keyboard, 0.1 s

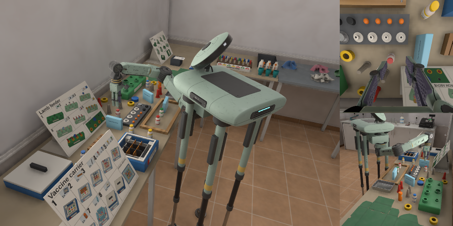R -296 804 1386, 0 100 0, -31 0 -95, 46. Base. Camera 949, 3 53 85, 100 -7 0

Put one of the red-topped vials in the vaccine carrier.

> a4 f5 w8
